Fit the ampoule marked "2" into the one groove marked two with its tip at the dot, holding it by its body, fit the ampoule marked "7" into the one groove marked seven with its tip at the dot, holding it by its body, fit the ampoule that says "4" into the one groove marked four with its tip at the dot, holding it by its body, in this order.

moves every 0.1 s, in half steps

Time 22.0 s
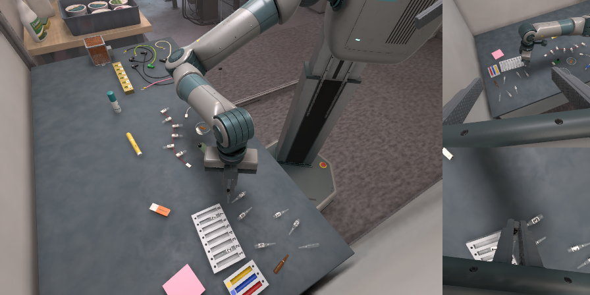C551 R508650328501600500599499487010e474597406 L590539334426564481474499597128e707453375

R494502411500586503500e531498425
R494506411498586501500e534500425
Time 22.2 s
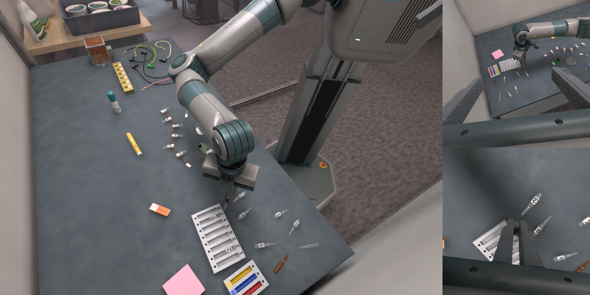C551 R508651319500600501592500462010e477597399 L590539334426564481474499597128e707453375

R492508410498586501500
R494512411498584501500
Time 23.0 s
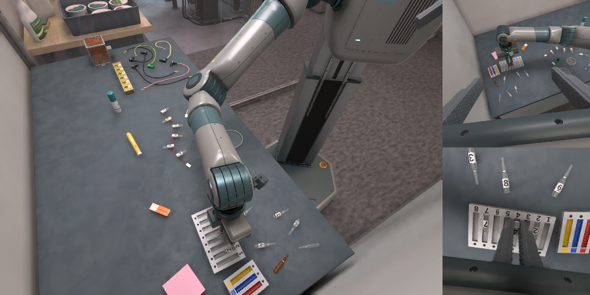C551 R506656299500600500543500410010e490601381 L590539334426564481474499597128e707453375

hold
hold
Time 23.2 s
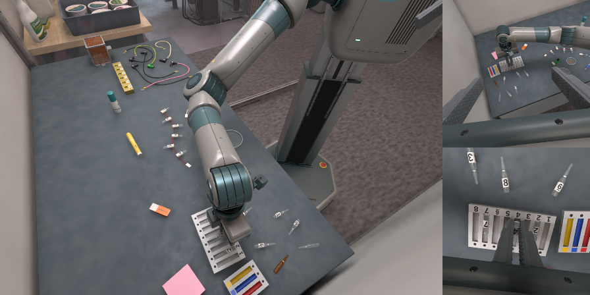C551 R506656299500600500543500409010e490601381 L590539334426564481474499597128e707453375

R503500500504500489500
R503500500510500478500
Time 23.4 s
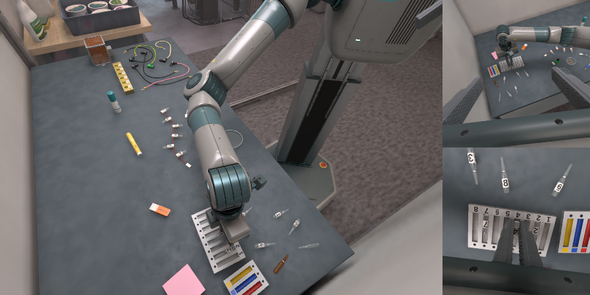C551 R506656298503600501542500409010e490601381 L590539334426564481474499597128e707453375

R503500500514500470500
R504500502514500470500
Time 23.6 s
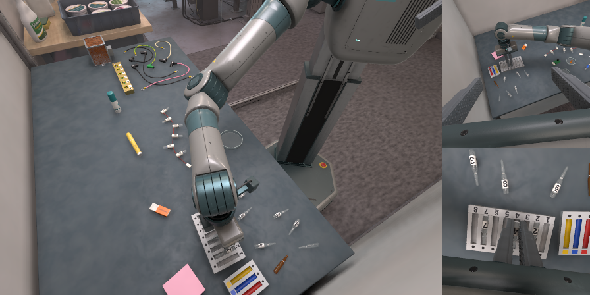C551 R506656298510599505542500409010e491600379 L590539334426564481474499597128e707453375

R504508502510500478500
R501514502
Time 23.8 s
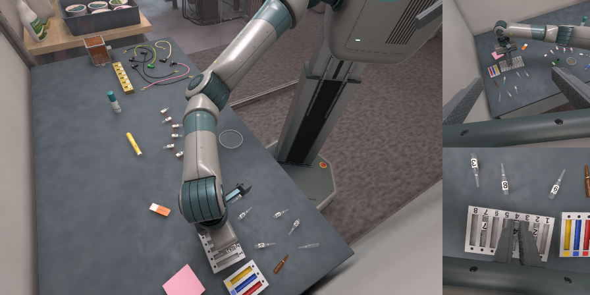C551 R506657298520598510542500409010e492599377 L590539334426564481474499597128e707453375

R501516502
R501510502
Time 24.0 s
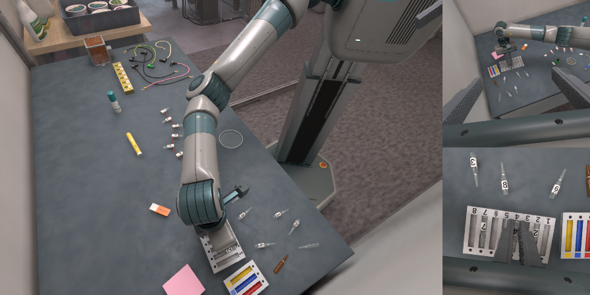C551 R506658298520597510542500409010e493599376 L590539334426564481474499597128e707453375

R501506502
hold
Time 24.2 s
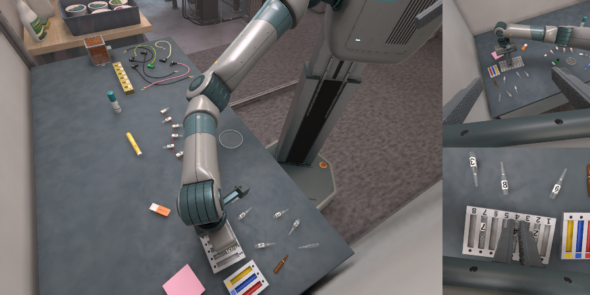C551 R506658298520597510542500409010e493599377 L590539334426564481474499597128e707453375

hold
hold
R501500502500500500507
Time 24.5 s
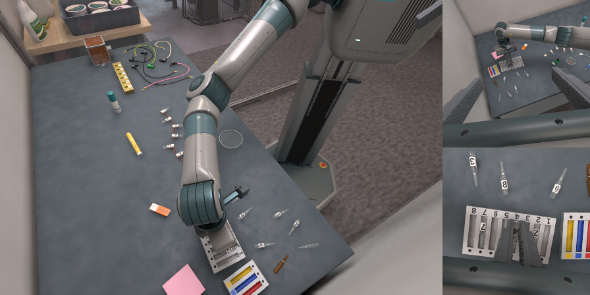C551 R506659298520598510542500409010e493599377 L590539334426564481474499597128e707453375

hold
hold
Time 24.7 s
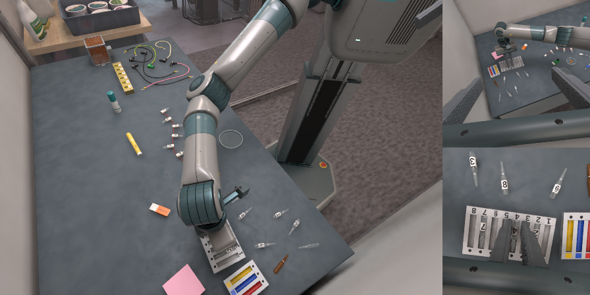C551 R506659298520597510542500409017e493599376 L590539334426564481474499597128e707453375

hold
hold
R501492502
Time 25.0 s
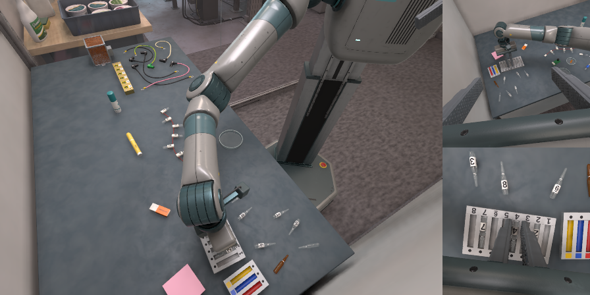C551 R506658298520597510542500409017e493599376 L590539334426564481474499597128e707453375

R501480502
R500460503e483474501
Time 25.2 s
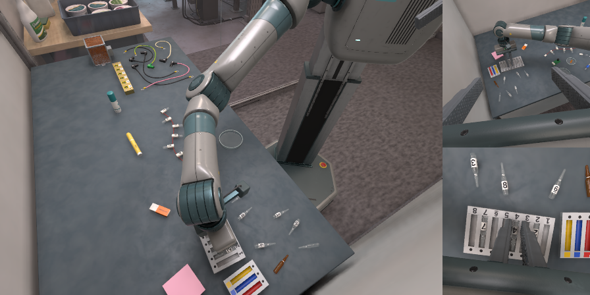C551 R506656298520597510542500409017e493599376 L590539334426564481474499597128e707453375

R498438504500500500540e473458502
R495412507500500500540e459434503
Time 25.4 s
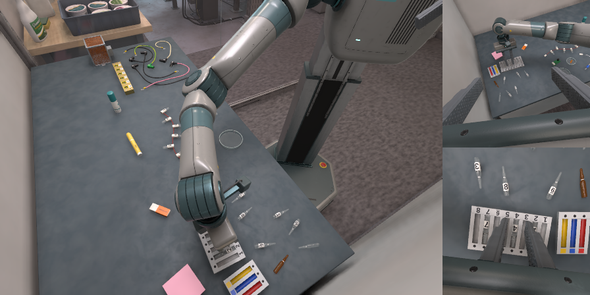C551 R506651298520598510542500409047e490596377 L590539334426564481474499597128e707453375

R492398512500500500540e453422503
R492410512499500498533e455424506
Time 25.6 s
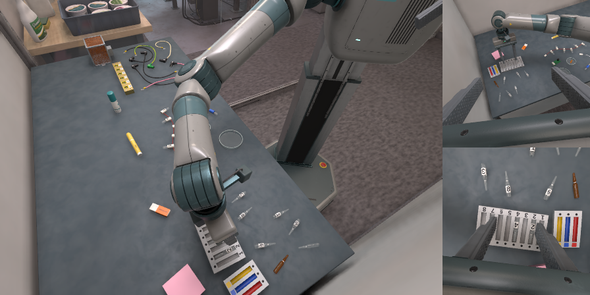C551 R505644299520598509542500409072e486589377 L590539334426564481474499597128e707453375

R495436512e467440504
R498468507e481464503
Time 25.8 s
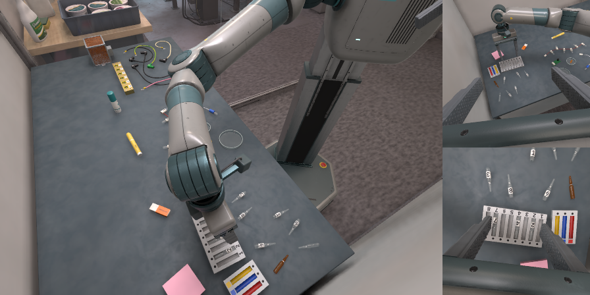C551 R504637300520598509542500409090e483583378 L590539334426564481474499597128e707453375

R501486504502500499500
hold
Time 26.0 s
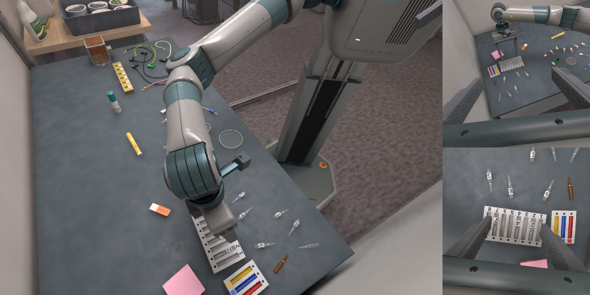C551 R504635300520597509542500409090e482581378 L590539334426564481474499597128e707453375

hold
R501500502
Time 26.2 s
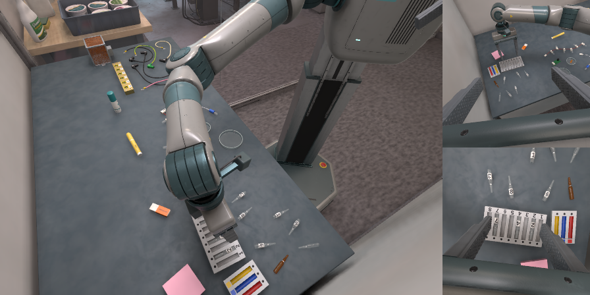C551 R504635300520597510542500409090e482581378 L590539334426564481474499597128e707453375

hold
hold
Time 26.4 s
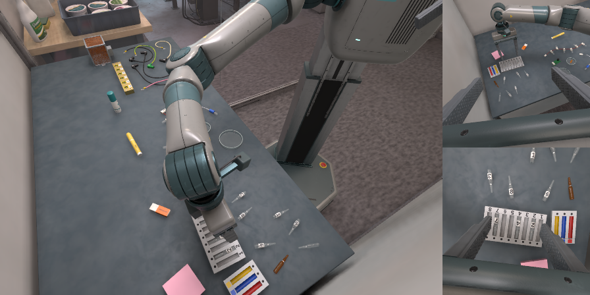C551 R504635300520597510542500409090e482581378 L590539334426564481474499597128e707453375

hold
hold
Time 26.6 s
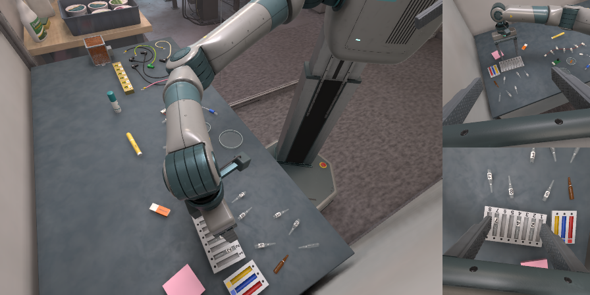C551 R504635300520597510542500409090e482581378 L590539334426564481474499597128e707453375

hold
hold
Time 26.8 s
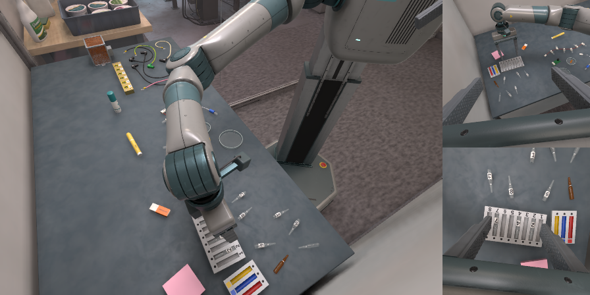C551 R504635300520597510542500409090e482581378 L590539334426564481474499597128e707453375

done
